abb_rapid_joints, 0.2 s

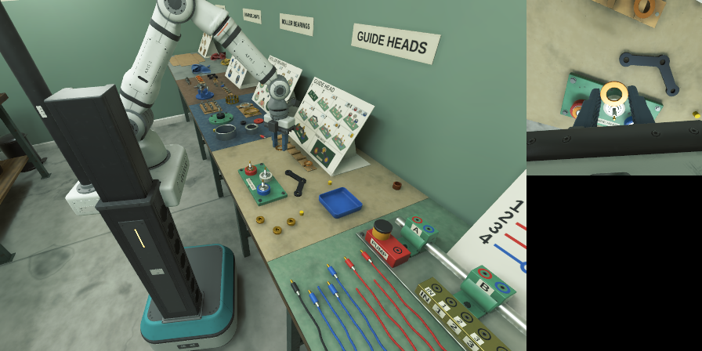R joints 90 31 109 0 40 -43, 62 -505 132, 0 0 -100, -72 -69 0, 36. Torso joints 568. Base. Camera -805 -400 637, 80 -3 -59, -8 -99 -6
MoveAbsJ [89.7,30.6,109.1,-0.3,40.2,-43.1], vmax, fine, tool0;
g_MoveTo 35.9;
Set_torso [567.6];
Set_base [0.0,0.0,0.0];

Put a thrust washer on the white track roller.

MoveAbsJ [93.6,27.3,116.5,-0.3,36.0,-45.5], vmax, fine, tool0;
g_MoveTo 24.9;
